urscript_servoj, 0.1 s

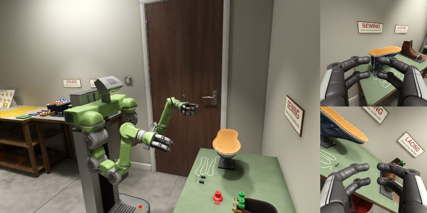R joints 8 -6 72 100 43 -110 84, 582 -231 1022, 97 0 -24, 16 -77 62, 14, tips 18 -15 130, 18 15 130, -18 15 130, -18 -15 130. L joints 31 0 78 79 89 -99 101, 583 248 1073, 88 -46 -9, -46 -89 0, 14, tips 18 15 131, 18 -15 131, -18 -15 131, -18 15 131. Torso joints 412. Base. Camera 890 -1037 1444, -40 89 -24, 92 40 -5
servoj([0.1348, -0.0981, 1.2570, 1.7444, 0.7579, -1.9236, 1.4643]) # right
rq_move(226) # right
set_thumb([0.018, -0.015, 0.130]) # right
set_index([0.018, 0.015, 0.130]) # right
set_middle([-0.018, 0.015, 0.130]) # right
set_ring([-0.018, -0.015, 0.130]) # right
servoj([0.5368, -0.0026, 1.3628, 1.3716, 1.5602, -1.7337, 1.7566]) # left
rq_move(226) # left
set_thumb([0.018, 0.015, 0.131]) # left
set_index([0.018, -0.015, 0.131]) # left
set_middle([-0.018, -0.015, 0.131]) # left
set_ring([-0.018, 0.015, 0.131]) # left
set_torso([0.412])
set_base([0.000, 0.000, 0.0000])

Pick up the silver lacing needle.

servoj([0.1340, -0.0958, 1.2646, 1.7318, 0.7667, -1.9400, 1.4632]) # right
set_thumb([0.018, -0.016, 0.130]) # right
set_index([0.018, 0.014, 0.131]) # right
set_middle([-0.018, 0.014, 0.131]) # right
set_ring([-0.018, -0.014, 0.131]) # right
servoj([0.5418, 0.0142, 1.3553, 1.3512, 1.5837, -1.7367, 1.7442]) # left
rq_move(227) # left
